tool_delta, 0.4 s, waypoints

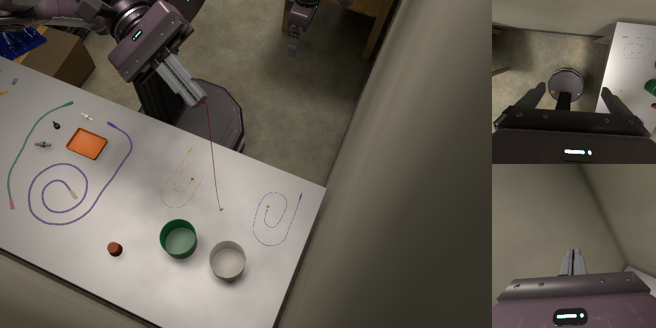R -67 486 325, 64 24 -73, -72 52 -46, 3. L 145 836 747, 0 100 0, -41 0 -91, 110. Camera 1208, 1 91 42, 100 -1 0

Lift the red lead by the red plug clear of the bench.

R538503526498510499497 L500500500500500500500
